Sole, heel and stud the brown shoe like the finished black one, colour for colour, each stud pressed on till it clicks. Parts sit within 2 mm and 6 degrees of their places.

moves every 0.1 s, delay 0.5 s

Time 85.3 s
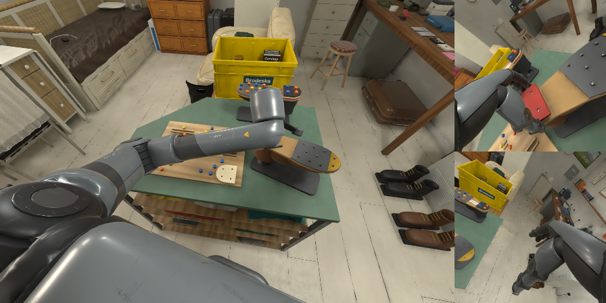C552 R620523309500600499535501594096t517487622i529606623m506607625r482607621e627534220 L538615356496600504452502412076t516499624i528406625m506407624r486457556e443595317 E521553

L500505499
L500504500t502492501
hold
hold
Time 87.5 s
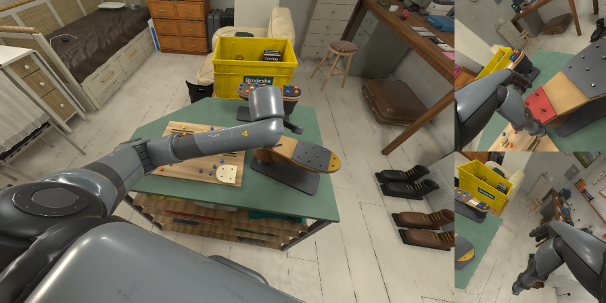C552 R620523309500600499535501594096t517487622i529606623m506607625r482607621e627534220 L535608354497600504455502411086t517504624i528402625m506402624r487460565e441594318 E521553

L469537486499492500500
L476543489499492500500
L482546492499492500500
L487547494499493499500
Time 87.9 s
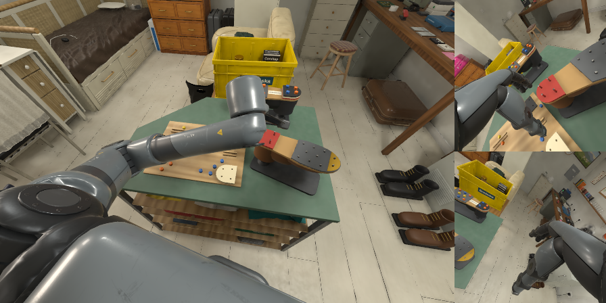C552 R620523309500600499535501594096t517487622i529606623m506607625r482607621e627534220 L516604345499600503466502406086t516505624i528402625m506402624r487460566e427596311 E521553

L491546496499494499500
L494541497499495500500e493505486
L497535499500497500500e497503491
L499526500500498500500
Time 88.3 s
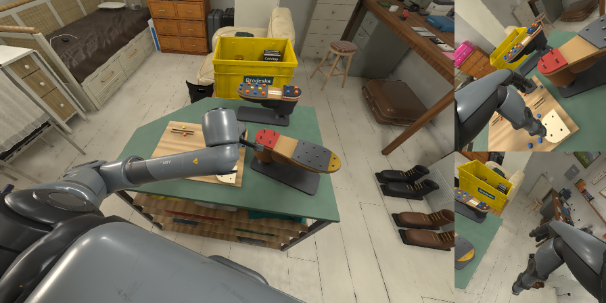C552 R620523309500600499535501594096t517487622i529606623m506607625r482607621e627534220 L506620341499600501476501403086t516505624i528402625m506402624r487460566e415601298 E521553

L500518500
L500510499
hold
hold
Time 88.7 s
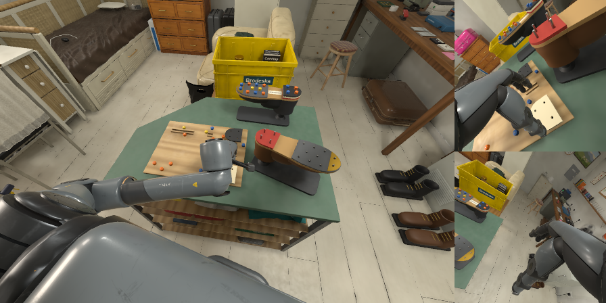C552 R620523309500600499535501594096t517487622i529606623m506607625r482607621e627534220 L502639339500600500485500401086t516505624i528402625m506402624r487460566e411603291 E521553

hold
L499500500
L499502501
L499504501
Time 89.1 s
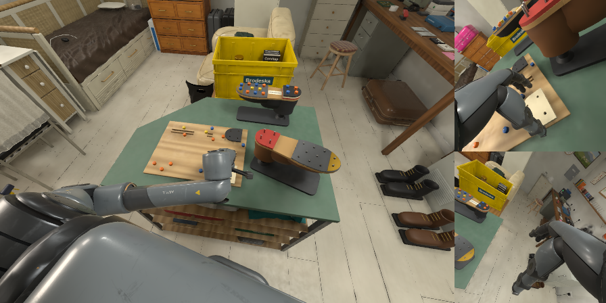C552 R620523309500600499535501594096t517487622i529606623m506607625r482607621e627534220 L502646339500600500486500401086t516505624i528402625m506402624r487460566e412604289 E521553

L500505500
L500506500
L500506500
L500506500
L500505500
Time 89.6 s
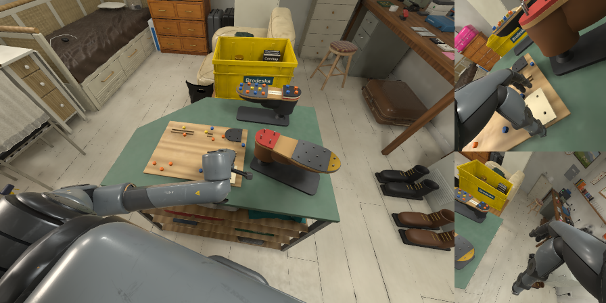C552 R620523309500600499535501594096t517487622i529606623m506607625r482607621e627534220 L502646339500600500486500401086t516505624i528402625m506402624r487460566e411604289 E521553

L500505500
L500505500
L500506499
L500506499
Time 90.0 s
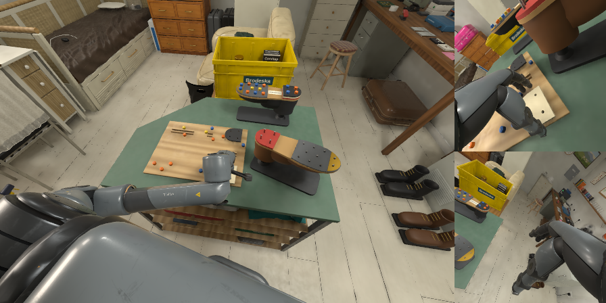C552 R620523309500600499535501594096t517487622i529606623m506607625r482607621e627534220 L502649339500600500486500401086t516505624i528402625m506402624r487460566e411605288 E521553

L500506500
L500500500
hold
hold
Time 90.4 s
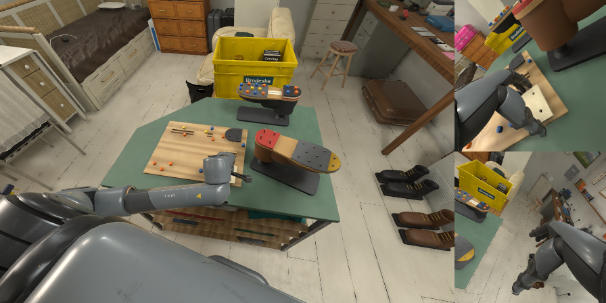C552 R620523309500600499535501594096t517487622i529606623m506607625r482607621e627534220 L502651339500600500486500401086t516505624i528402625m506402624r487460566e412605287 E521553

hold
hold
L499500500
Lt500497500i500504500m500505501
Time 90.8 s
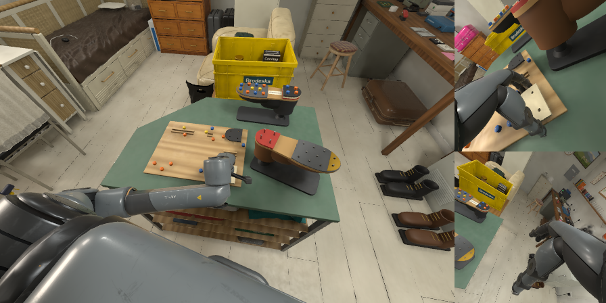C552 R620523309500600499535501594096t517487622i529606623m506607625r482607621e627534220 L502652339500600500486500401086t516505624i528402625m506402624r487460566e412606287 E521553

Lt500496500i500505500m500506500
hold
Lt500497500i500504500m500505500
Lt500502500i500505500m500505500
Li500499500m500505500
